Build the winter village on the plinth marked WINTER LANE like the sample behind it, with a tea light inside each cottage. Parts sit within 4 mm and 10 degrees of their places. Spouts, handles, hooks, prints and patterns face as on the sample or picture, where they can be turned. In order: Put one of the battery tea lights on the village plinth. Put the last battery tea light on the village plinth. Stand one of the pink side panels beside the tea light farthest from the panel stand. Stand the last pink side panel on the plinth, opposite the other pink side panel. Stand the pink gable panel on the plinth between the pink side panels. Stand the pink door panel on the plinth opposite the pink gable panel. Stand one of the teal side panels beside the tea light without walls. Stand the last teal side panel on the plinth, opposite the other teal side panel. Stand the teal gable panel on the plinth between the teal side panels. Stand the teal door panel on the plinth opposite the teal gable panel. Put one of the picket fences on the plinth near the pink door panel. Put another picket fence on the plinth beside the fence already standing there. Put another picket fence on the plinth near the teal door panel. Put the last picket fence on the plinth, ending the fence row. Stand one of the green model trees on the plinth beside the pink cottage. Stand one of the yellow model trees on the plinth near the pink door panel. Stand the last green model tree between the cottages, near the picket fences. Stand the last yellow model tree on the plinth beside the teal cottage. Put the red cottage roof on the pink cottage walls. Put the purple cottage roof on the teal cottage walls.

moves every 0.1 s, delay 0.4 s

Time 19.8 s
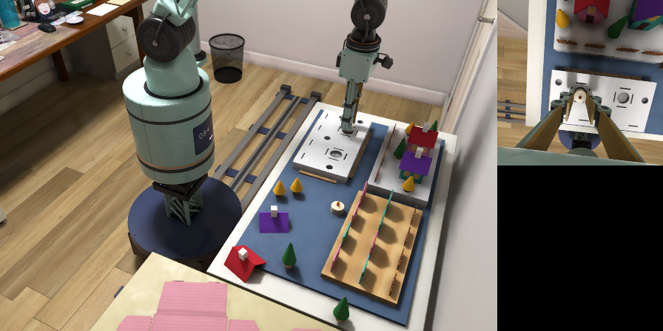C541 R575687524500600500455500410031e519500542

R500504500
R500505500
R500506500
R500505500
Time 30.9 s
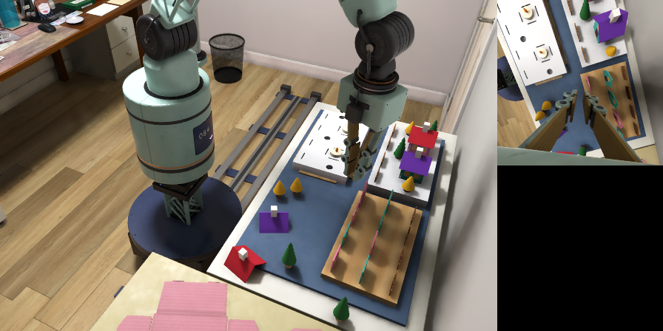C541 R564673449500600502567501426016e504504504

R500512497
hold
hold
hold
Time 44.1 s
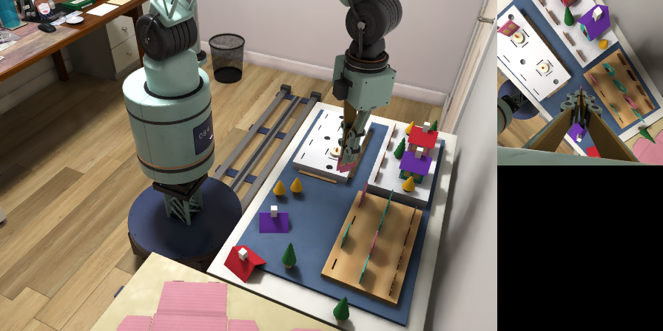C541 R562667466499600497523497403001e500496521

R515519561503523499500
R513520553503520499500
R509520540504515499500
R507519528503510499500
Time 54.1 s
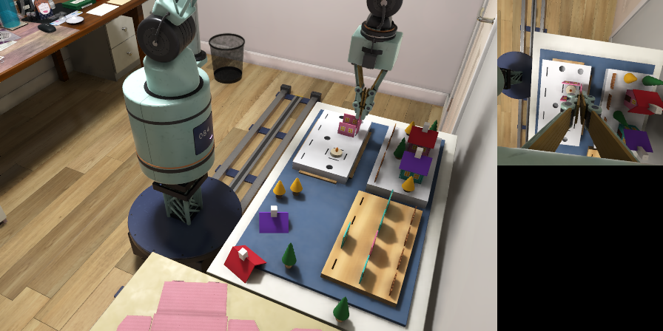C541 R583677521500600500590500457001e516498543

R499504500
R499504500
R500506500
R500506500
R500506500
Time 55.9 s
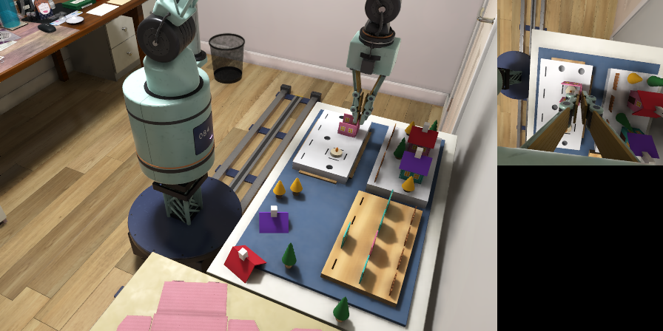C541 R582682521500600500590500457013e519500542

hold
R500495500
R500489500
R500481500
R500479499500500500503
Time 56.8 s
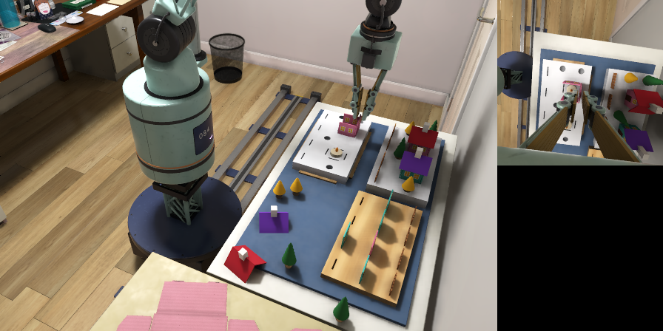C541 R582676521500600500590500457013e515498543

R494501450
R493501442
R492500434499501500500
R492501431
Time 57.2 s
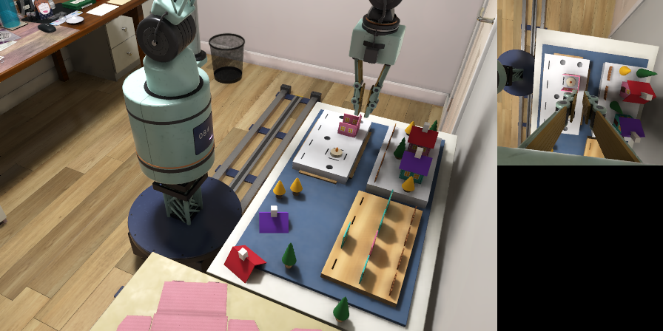C541 R581670513500600500590500457016e511495541

R491500430
R491501430498501501500
R491501429
R492501429
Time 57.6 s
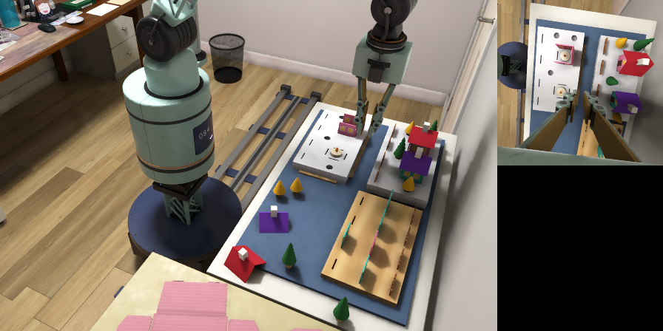C541 R579671489500600502590500456016e510498528

R492501429
R492500430497501500500
R492501432
R492501435
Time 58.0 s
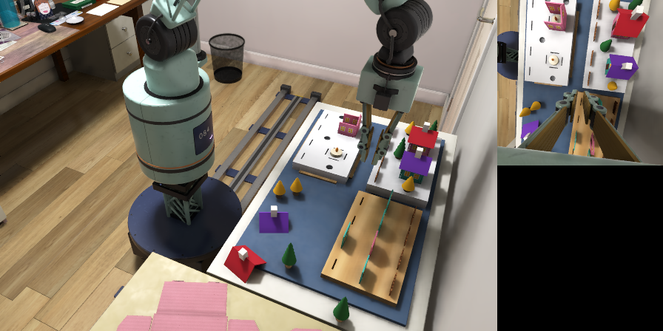C541 R576671460500600502590501456016e509503513

R493503442
R494504451
R496507463
R498509474
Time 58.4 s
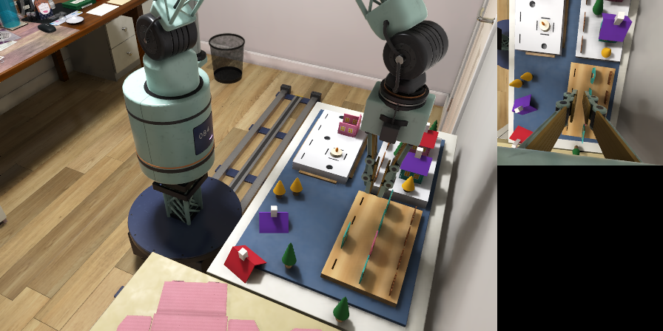C541 R572670431500600502589501455016e509511497

R499509487
R500507495
hold
hold
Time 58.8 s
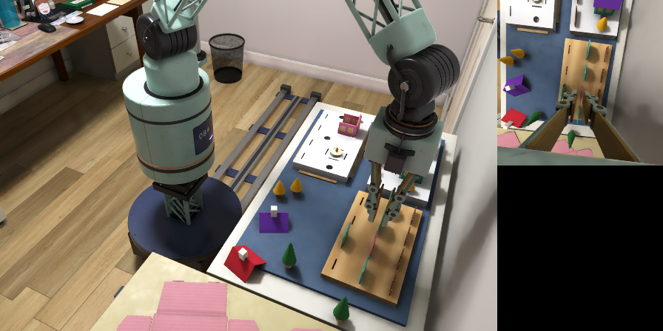C541 R570672413500600502589501455016e508518485

R500500501
hold
R500501500500501500500
R500503500
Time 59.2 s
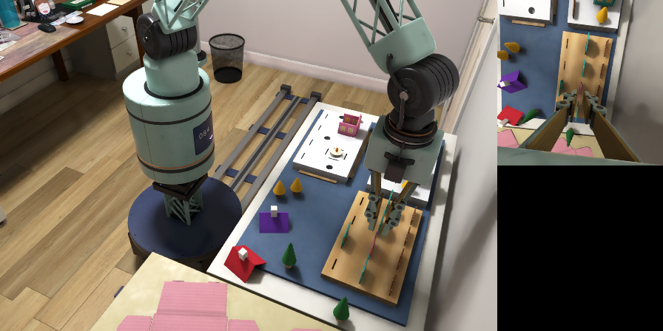C541 R570675410500600500589500455016e509520482

R500506500
R500511500
R500514500
R500516500
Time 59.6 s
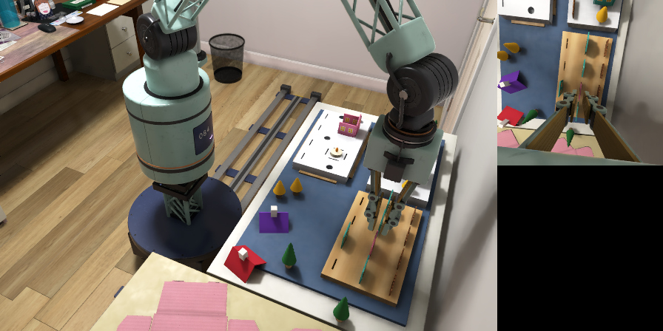C541 R570675410500600500589500454016e509520483

R500514500
R500511500
R500508500500500500484
R500504500
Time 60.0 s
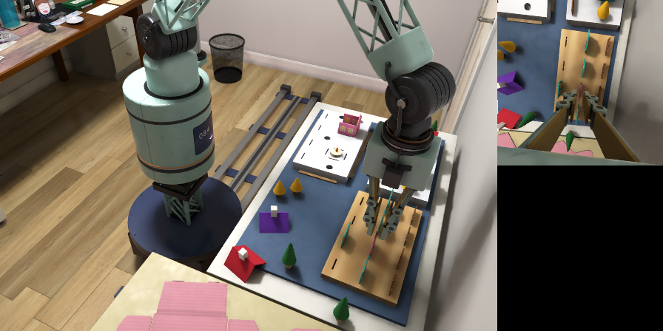C541 R570680410500600500589500454016e510522481

R500502500
R500501500
hold
hold
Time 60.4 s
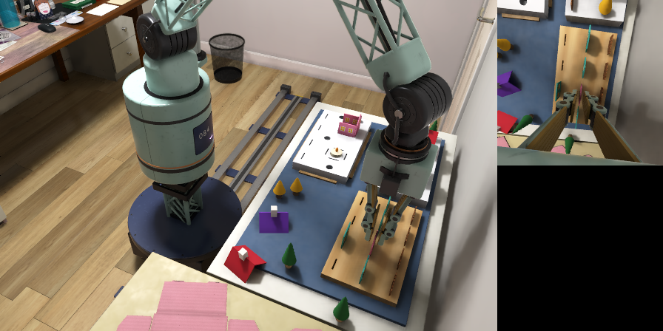C541 R570684410500600500589501454014e512524479

hold
hold
R500495500
R500487501
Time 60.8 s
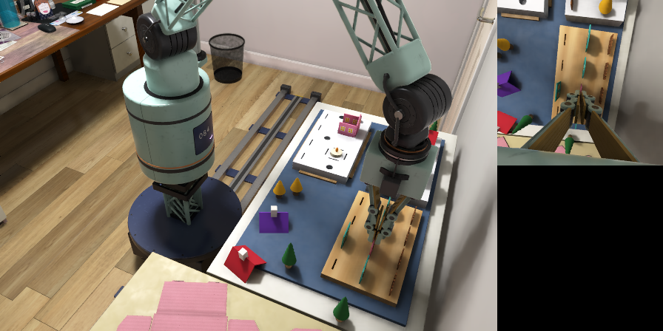C541 R570684410500600500589501454001e512524479

R500476504
R501469510
R500466522
R500467534500499500500
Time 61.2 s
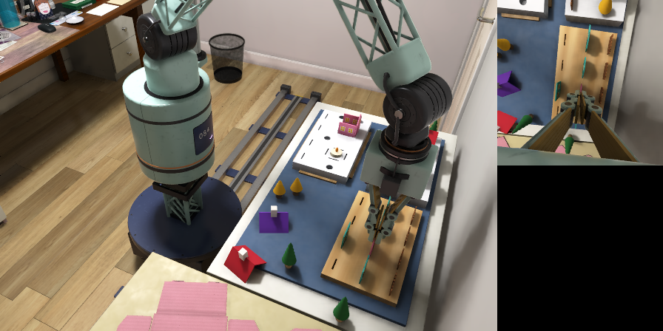C541 R570682410500600500589500454001e511523480

R500473548
R500481558
R500491566
R500497570
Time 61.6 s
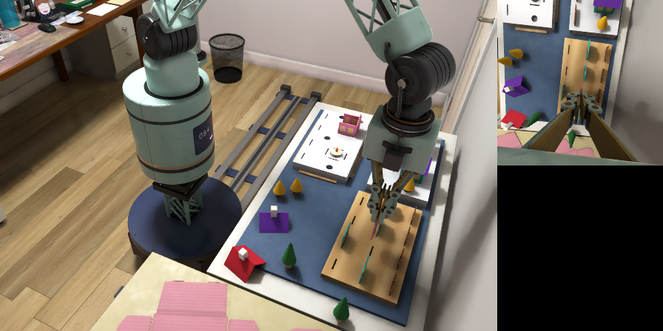C541 R570671417500600500589500454001e508517486

R501500572
R500500573503499501500
R500500574
R500501574
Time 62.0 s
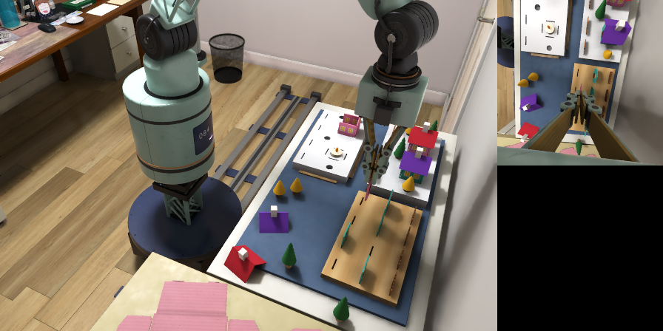C541 R570664441501600498589498455001e504505503

R500500574
R501500573503499500500
R500500573
R500501571
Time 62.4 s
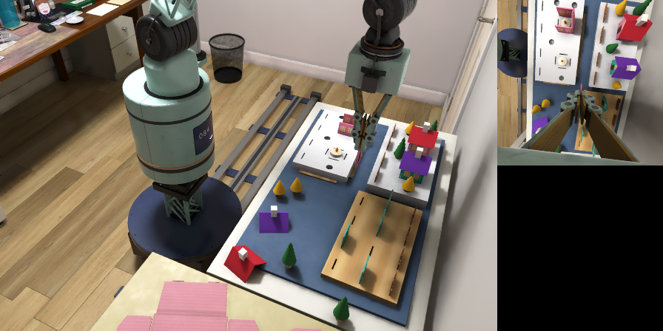C541 R570664471500600498589499455001e502497520

R500501566
R501501558
R500501547
R500502535503499500500
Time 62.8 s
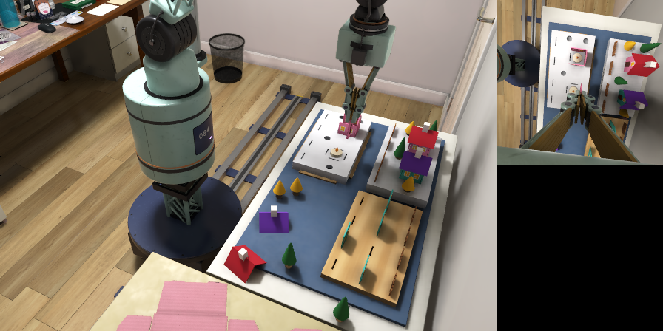C541 R569664501500600497590498456001e499491536

R500509520
R501517510
R501524503
R500525501
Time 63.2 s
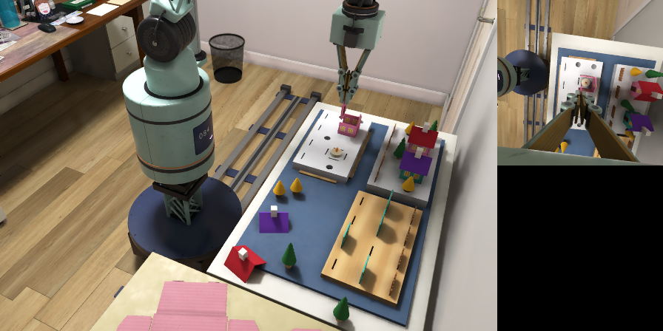C541 R569664523500600498590499456001e498488548

R500523499
R500517500500500500500
R500508500
hold
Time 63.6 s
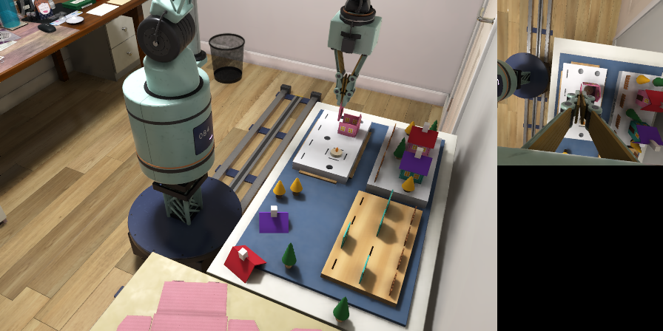C541 R569673527500600500590500457001e505491547

hold
hold
R501502499
R503504499
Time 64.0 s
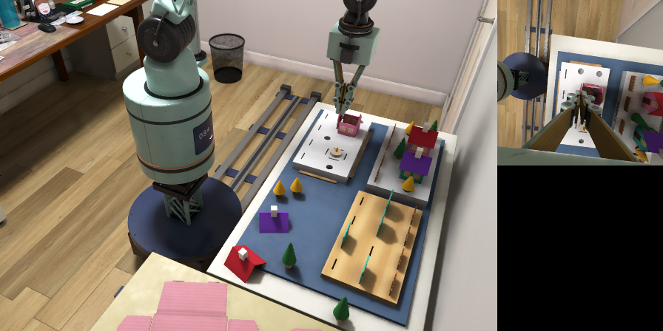C541 R569677527500600500590500457001e508493546

R503504499
R501504500
R499504500
R500506500
R500508500
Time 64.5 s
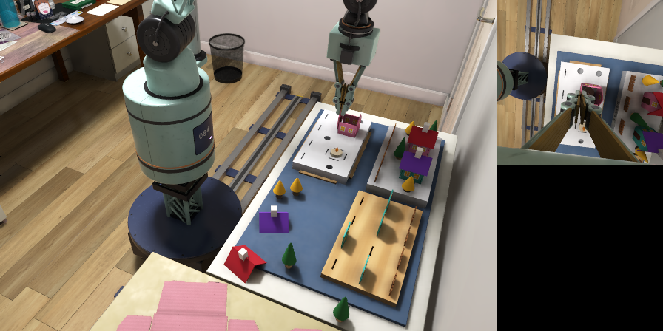C541 R570678527500600500590500457001e509494546

R500510500
R500512500
R499514500
R499516500
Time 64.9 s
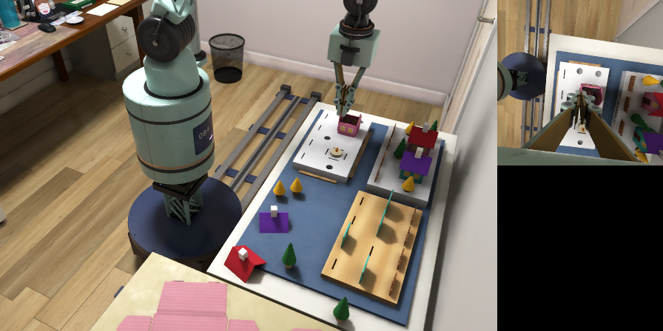C541 R570679527500600500590500457001e510494546

R499517500
R500518500
hold
hold
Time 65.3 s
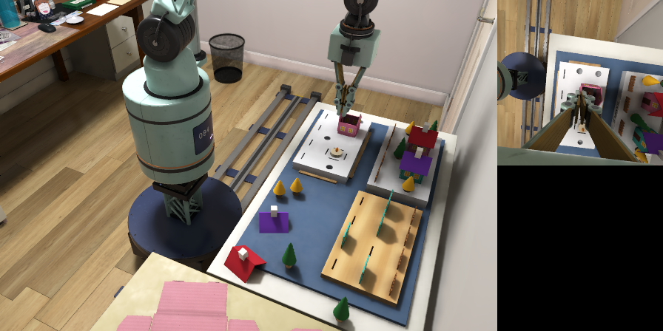C541 R570679527500600500590500457001e510494545

hold
R499513500
R499507500
R499502501
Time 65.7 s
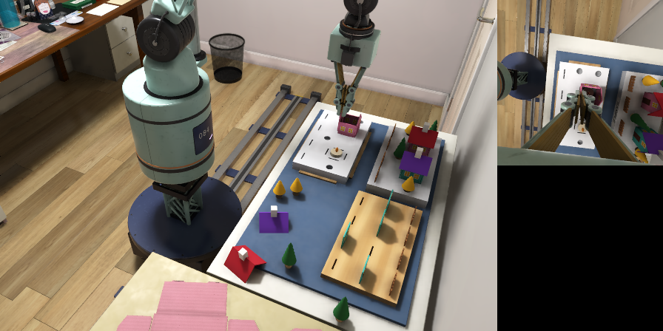C541 R570679527500600500590500457001e510494545

R499498501
R499497500
hold
R500499500
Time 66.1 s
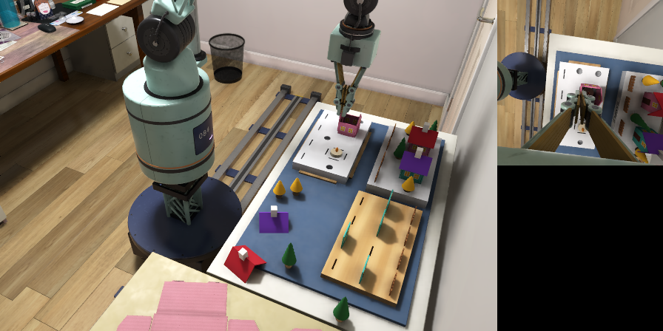C541 R570679527500600500590500457001e510494546

hold
hold
hold
R500501500
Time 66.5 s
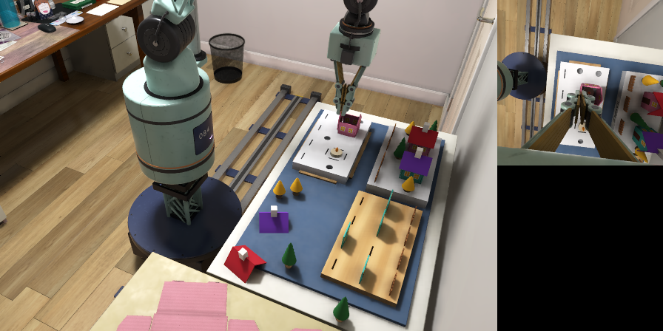C541 R570678527500600500590500457001e509494546

hold
R500503500
R500504500
R500505500
R500505500
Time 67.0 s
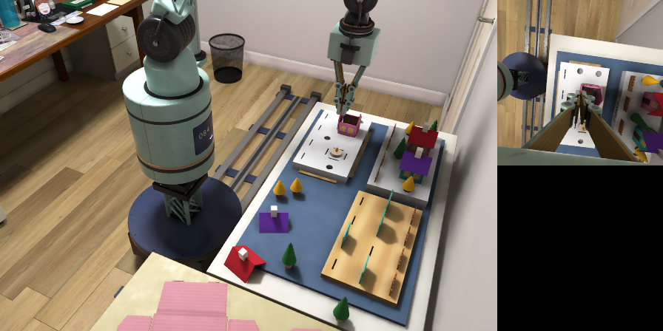C541 R570678527500600500590500457001e509494546

R500506500
R500507500
R500507500
R500507500
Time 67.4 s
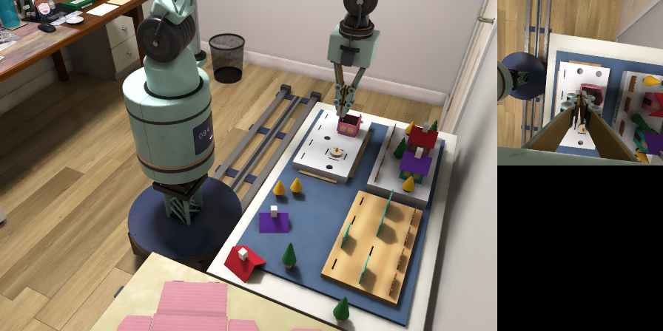C541 R570679527500600500590500457001e510494546

R500507500
R500507500
hold
hold
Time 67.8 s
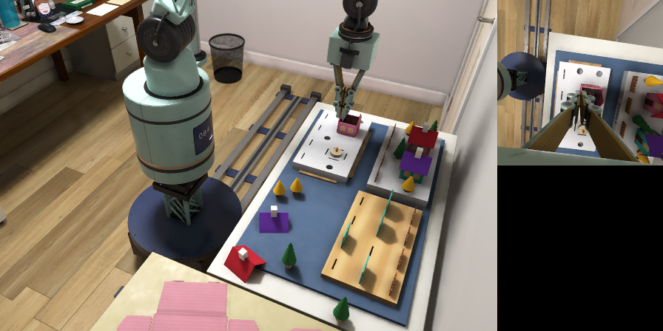C541 R570681527500600500590500457001e512495545

R500504500500500500510
R500501500500500500507
R500500500
hold
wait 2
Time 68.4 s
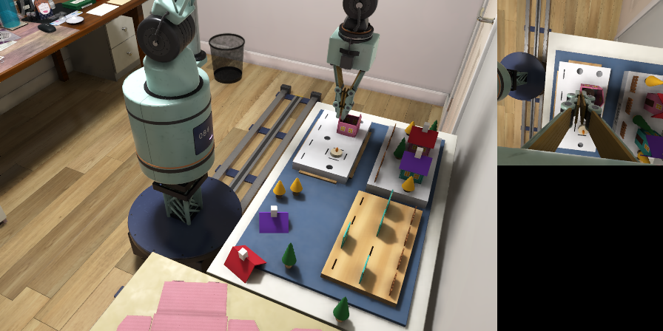C541 R570681527500600500590500457006e512496545

hold
hold
R500494500
R500487500500500500503
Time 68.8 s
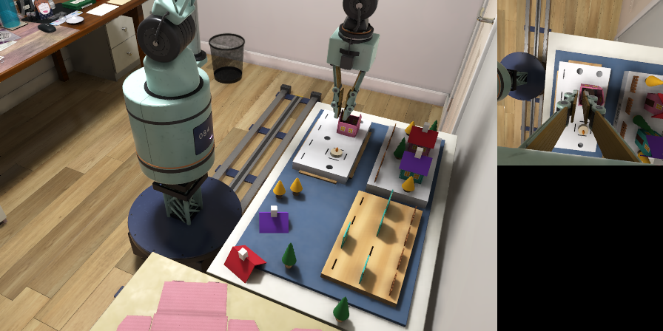C541 R570681527500600500590500457013e512496545

R499479498
R499476495
R498478485
R496482474
R495491459
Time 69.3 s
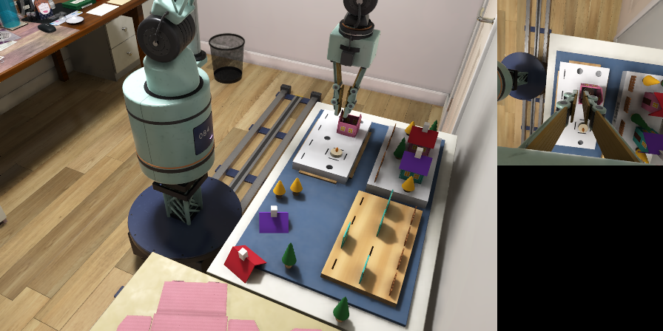C541 R570678527500600500590500457016e510494546

R493496448
R491501438
R490501432499501501500
R490501428
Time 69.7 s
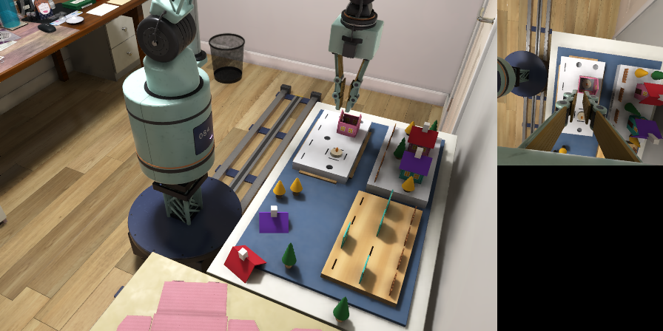C541 R569669519500600500590500457016e502491545

R490501427498501500500
R489501426497501500500
R489502425
R490503425
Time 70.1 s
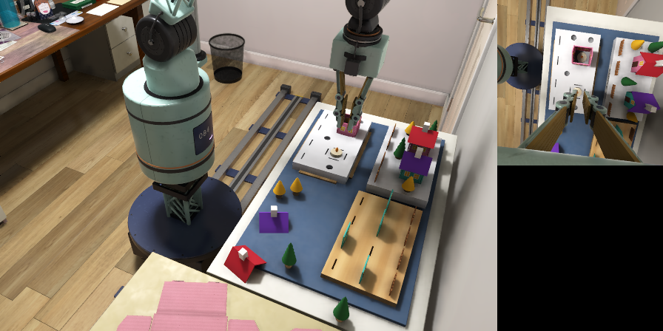C541 R565669493500600502590501456016e501493532

R489505426497501501500
R490510428
R490515430
R491519437
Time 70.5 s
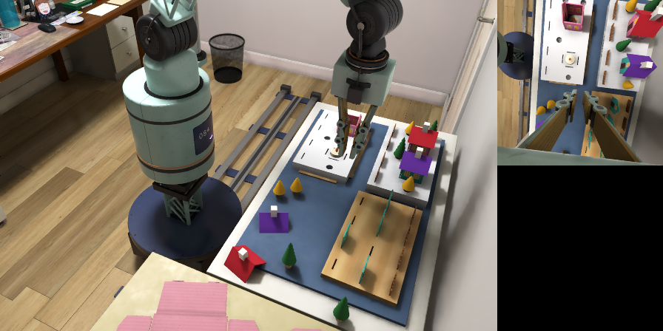C541 R562669463500600503590501455016e500497516

R492520445497501500500
R494520459
R496518472
R498514485
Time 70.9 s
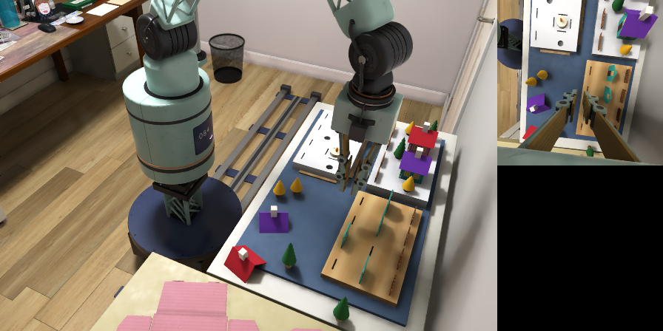C541 R558673434500600503589501455016e501506498

R500510494
hold
hold
hold
